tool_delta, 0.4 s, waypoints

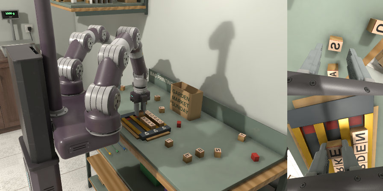R -10 650 1254, -1 100 1, 85 0 53, 29. L -178 651 1636, 1 100 -1, -79 1 62, 52. Base. Camera 1526, 1 40 92, 100 -2 0

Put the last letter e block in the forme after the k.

R492500511500503500471 L500500500 B500500500
